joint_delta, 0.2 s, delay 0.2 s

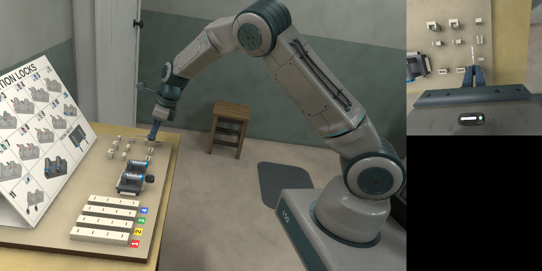R joints 28 47 -29 90 44 43 -66, 499 -431 893, 24 -5 -97, -21 -98 0, 6. Torso joints 520. Base. Camera 572 464 1390, -23 -85 -47, -97 19 14

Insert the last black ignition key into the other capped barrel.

R452387504710523404445494 T499 B500500500
